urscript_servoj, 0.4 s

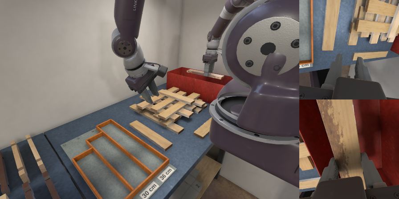R joints 39 46 25 66 1 43 -39, 441 -494 165, 0 1 -100, -1 -100 -1, 46. L joints 1 15 37 107 57 35 -52, 384 87 219, 1 -48 -88, 0 -88 48, 28. Torso joints 858. Base. Camera 31 448 456, 64 -63 -44, -71 -71 -2
servoj([0.6782, 0.7942, 0.4367, 1.1530, 0.0092, 0.7558, -0.6744]) # right
rq_move(129) # right
servoj([0.0203, 0.2637, 0.6440, 1.8601, 0.9899, 0.6109, -0.9108]) # left
rq_move(180) # left
set_torso([0.858])
set_base([0.000, 0.000, 0.0000])

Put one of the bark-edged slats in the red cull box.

servoj([0.6992, 1.0779, 0.4406, 0.9811, 0.0112, 0.6307, -0.6917]) # right
rq_move(156) # right
set_base([0.000, 0.000, 0.0001])
